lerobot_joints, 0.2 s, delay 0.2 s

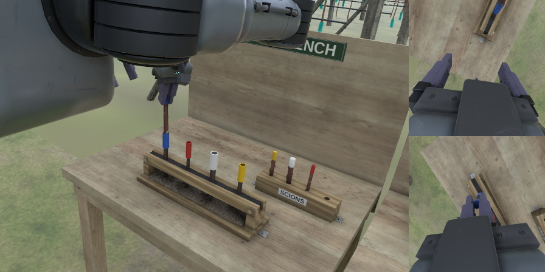R joints 84 2 -89 82 -69 -8 98, 478 143 282, 10 34 -94, 94 -35 -3, 13. L joints 71 70 -71 103 -74 11 48, 476 323 298, 11 -41 -91, -97 -25 0, 94. Torso joints 568. Base. Camera -220 -513 627, 73 53 -43, 61 -79 6
{"right_j1.pos": 83.9, "right_j2.pos": 2.4, "right_j3.pos": -89.1, "right_j4.pos": 81.9, "right_j5.pos": -69.0, "right_j6.pos": -7.7, "right_j7.pos": 97.9, "right_grip.pos": 14, "left_j1.pos": 71.1, "left_j2.pos": 69.6, "left_j3.pos": -71.4, "left_j4.pos": 103.1, "left_j5.pos": -73.7, "left_j6.pos": 10.8, "left_j7.pos": 47.8, "left_grip.pos": 100, "t1.pos": 567.9, "forward.pos": 0.0, "left.pos": 0.0, "turn_left.pos": 0.0}

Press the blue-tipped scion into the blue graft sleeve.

{"right_j1.pos": 82.9, "right_j2.pos": 2.7, "right_j3.pos": -89.7, "right_j4.pos": 82.0, "right_j5.pos": -68.3, "right_j6.pos": -8.2, "right_j7.pos": 97.4, "right_grip.pos": 0, "left_j1.pos": 71.0, "left_j2.pos": 69.6, "left_j3.pos": -71.4, "left_j4.pos": 103.2, "left_j5.pos": -73.7, "left_j6.pos": 10.8, "left_j7.pos": 47.9, "left_grip.pos": 100, "t1.pos": 567.9, "forward.pos": 0.0, "left.pos": 0.0, "turn_left.pos": 0.0}
